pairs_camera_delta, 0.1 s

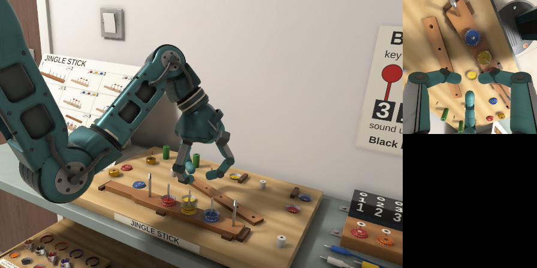R -10 94 726, -5 95 32, -100 -6 2, 35, tips 0 -26 136, 22 13 136, -23 13 136. Base. Camera 414, 5 -94 -33

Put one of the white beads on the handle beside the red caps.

position x=-22 y=-12 z=+52 rotation rx=+0.6 ry=-1.5 rz=-0.5 grip=-1 thumb thumb_x=+0 thumb_y=+1 thumb_z=+0 index index_x=+0 index_y=+0 index_z=+0 middle middle_x=+1 middle_y=+0 middle_z=+0 | base forward=+0 left=+0 turn_left=+0.0
